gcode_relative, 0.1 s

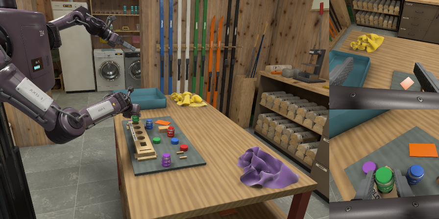R 421 332 957, 28 74 -62, 94 -35 0, 34. L 392 491 1289, 79 33 -51, 37 -93 -3, 110. Base. Camera 505 -786 1414, 6 93 -36, 100 -6 1

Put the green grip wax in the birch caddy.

T1 G91 G1 X-0.1 Y-0.2 Z-0.4 A0.1 B-0.2 C-0.1 S0.0
